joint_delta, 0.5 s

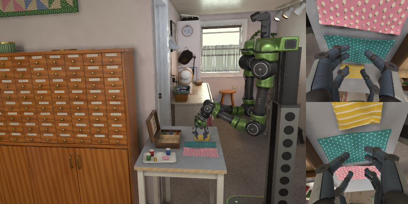R joints -22 -7 115 -10 -71 -157, 450 -82 882, -3 8 -100, -100 0 3, 35, tips 0 -27 145, 12 26 147, -12 26 147. L joints -34 -1 109 -18 -73 -145, 451 -6 882, -3 -8 -100, 100 -1 -3, 35, tips 0 27 145, 12 -26 146, -12 -26 146. Torso joints 673. Base. Camera 489 1822 1595, 17 -96 -23, -99 -16 -4

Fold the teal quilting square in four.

R508500395504606501501t500500500i500501500m500500500 L503499396483597543501t500501500i500499500m500500500 B500500500
